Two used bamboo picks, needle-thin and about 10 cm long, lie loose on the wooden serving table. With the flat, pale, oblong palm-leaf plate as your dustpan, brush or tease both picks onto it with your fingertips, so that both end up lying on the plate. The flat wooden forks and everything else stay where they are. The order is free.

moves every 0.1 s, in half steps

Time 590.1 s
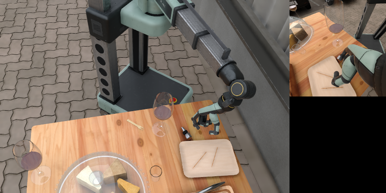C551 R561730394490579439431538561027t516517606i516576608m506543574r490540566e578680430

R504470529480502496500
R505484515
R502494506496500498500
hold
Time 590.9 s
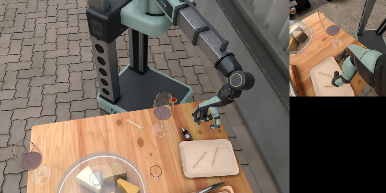C551 R561727397491575434432544559027t516517606i516576608m506543574r490540566e577677438

R499500498
hold
hold
hold
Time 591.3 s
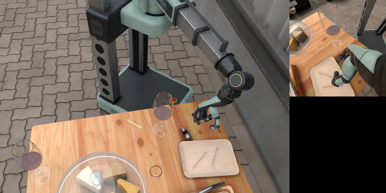C551 R561727396491575434432544559027t516517606i516576608m506543574r490540566e577677438

hold
hold
hold
hold
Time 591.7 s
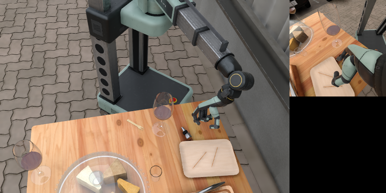C551 R561727396491575434432544559027t516517606i516576608m506543574r490540566e577677438

hold
hold
hold
hold
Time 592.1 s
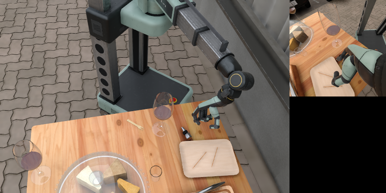C551 R561727396491575434432544559027t516517606i516576608m506543574r490540566e577677438

hold
hold
hold
hold
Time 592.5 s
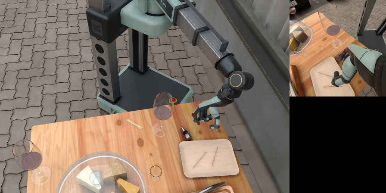C551 R561727396491575434432544559027t516517606i516576608m506543574r490540566e577677438

done
